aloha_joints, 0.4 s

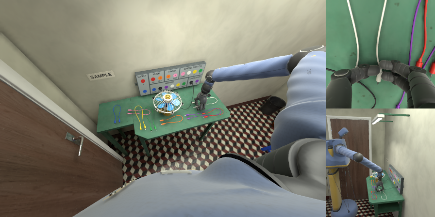R joints 88 57 -124 93 -53 -1 -59, 700 -496 1, 0 4 -100, -100 -7 0, 0, tips 0 -13 157, 15 6 157, -15 12 159. Torso joints 861. Base. Head -12 53. Camera 130 -25 849, 59 -13 -80, -22 -98 0
[1.531, 0.994, -2.159, 1.623, -0.928, -0.022, -1.022, 0.00, 0.000, -0.013, 0.157, 0.015, 0.006, 0.157, -0.015, 0.012, 0.159, 0.861, 0.000, 0.000, 0.000, -0.218, 0.918]

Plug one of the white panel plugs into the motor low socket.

[1.531, 0.995, -2.159, 1.624, -0.928, -0.023, -1.023, 0.00, 0.000, -0.009, 0.155, 0.015, 0.005, 0.157, -0.015, 0.006, 0.157, 0.861, 0.000, 0.000, 0.000, -0.217, 0.918]
